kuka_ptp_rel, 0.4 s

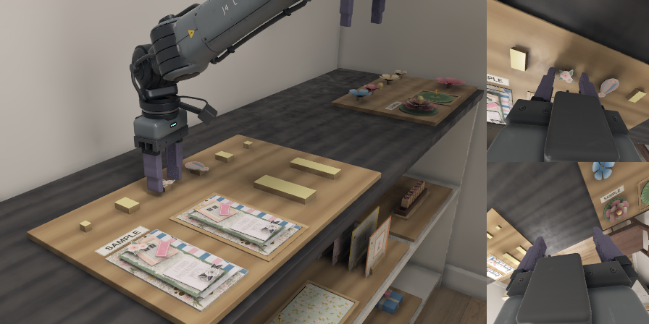R joints 4 0 -7 98 0 -101 7, 450 -196 1066, 0 0 -100, 0 -100 0, 94. L joints -4 6 19 66 -15 -63 24, 336 393 837, 0 0 -100, 49 -87 0, 49. Torso joints 727. Base. Camera -410 716 1224, 76 -51 -40, -55 -84 1

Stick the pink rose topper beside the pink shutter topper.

L: PTP_REL {A1 0.18, A2 0.03, A3 -0.10, A4 -0.24, A5 0.12, A6 0.02, A7 0.01}
L: GRIP(28.7)
